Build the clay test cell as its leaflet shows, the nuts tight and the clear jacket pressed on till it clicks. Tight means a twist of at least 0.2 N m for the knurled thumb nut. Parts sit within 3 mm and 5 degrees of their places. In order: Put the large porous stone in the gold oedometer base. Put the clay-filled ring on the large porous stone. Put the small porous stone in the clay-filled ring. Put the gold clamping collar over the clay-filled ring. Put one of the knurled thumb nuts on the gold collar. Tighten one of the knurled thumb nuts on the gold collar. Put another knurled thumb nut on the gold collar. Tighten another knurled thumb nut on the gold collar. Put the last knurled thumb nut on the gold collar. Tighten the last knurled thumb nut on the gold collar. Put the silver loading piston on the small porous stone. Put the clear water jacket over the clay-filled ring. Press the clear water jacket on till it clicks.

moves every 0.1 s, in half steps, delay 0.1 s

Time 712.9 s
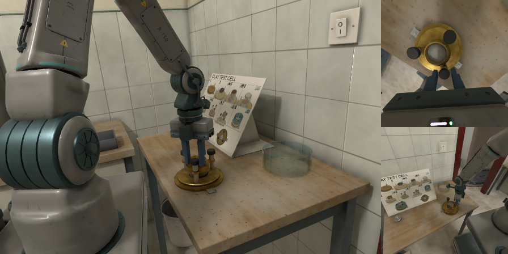C517 R495571403500600500594500467033e452441374

R500500500500380500500
R499500502500380500500
R500500500499382502500
R501500498500382503500
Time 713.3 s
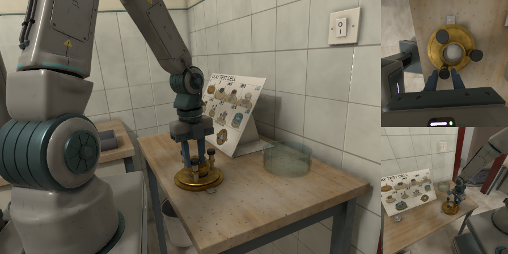C517 R495571403501600500586499551033e458440370

R500500500500382503500
R498500499502382501500
R500500500500380500500
R500498500500380500500
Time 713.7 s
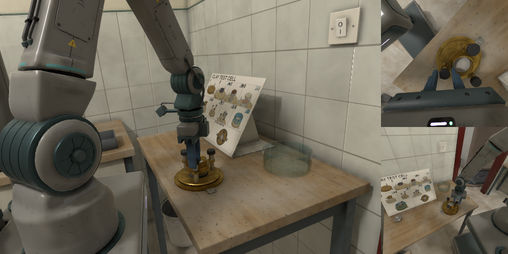C517 R495571403500600500518500598033e462440367

R500498500500382500500
R500500500502382501500
R500500500500382503500
R500500500499382502500
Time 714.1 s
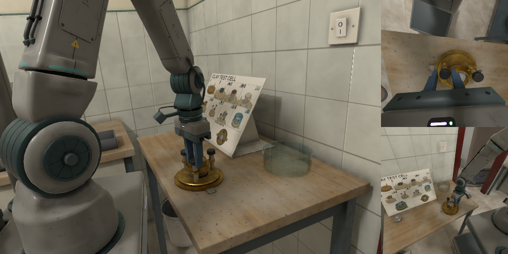C517 R495571403500600500437500577033e466440363

R500500500500382500500
R498500499502380501500e514502488
R498500499502380501500
R500500500500382500500
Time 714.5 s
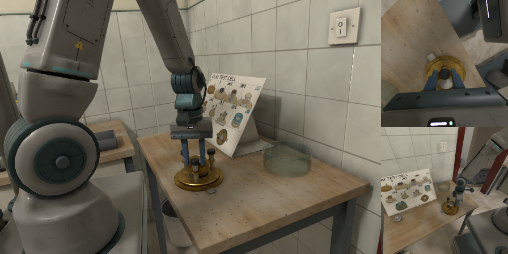C517 R495571403500600500401500513033e470440360

R500500500500382500500
R500500500500382500500
R500500500502382501500
R500500500502382501500
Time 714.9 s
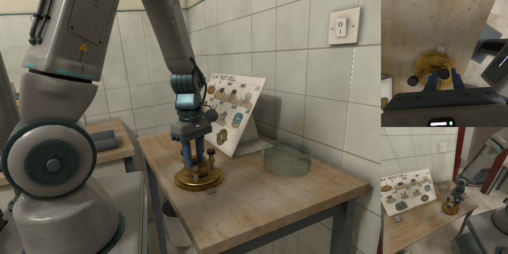C517 R495571403500600500434500425033e474440357

R500500500500380500500
R500500500500380500500
R500500500500382500500
R501500498502382501500
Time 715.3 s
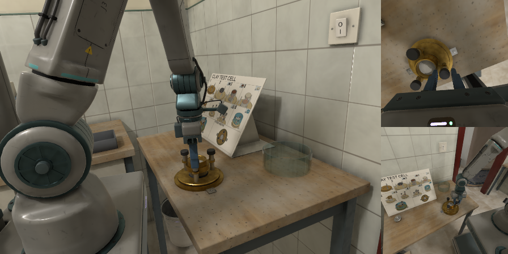C517 R495571403500600500503500400033e480442353

R498500499502382501500
R500500500500390500500
R500500500500430500500
R500500500500472500500
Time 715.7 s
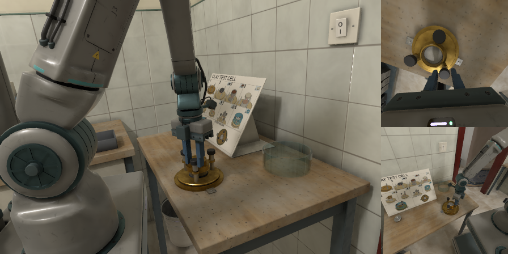C517 R495571403500600500577500436033e487444348

hold
hold
R500500500500502500485
hold
hold
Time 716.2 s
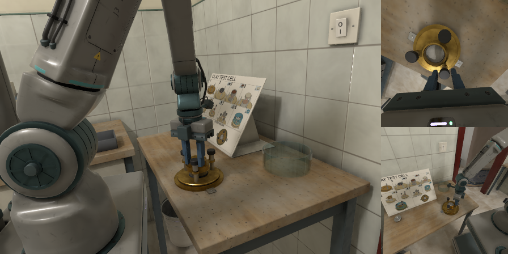C517 R495571403501600500584500446033e488445348

hold
hold
hold
R500500500500508500492
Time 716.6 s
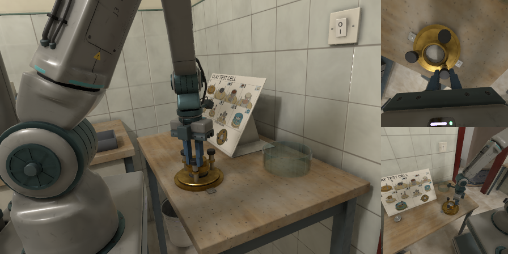C517 R495571403501600500584500445024e488445348

R500500500500548500500
R500500500500592500500
R500500500500614500500
R500500500500618500500
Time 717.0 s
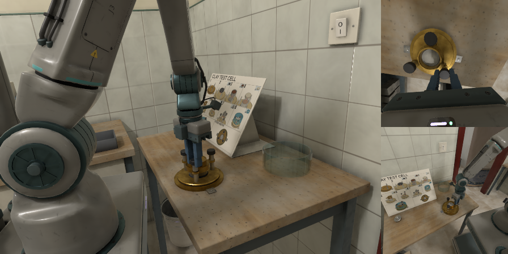C517 R495571403500600500561500421024e485443350

R500500500500618500500
R501500498500618500500
R501500498498620499500
R501500498498620499500
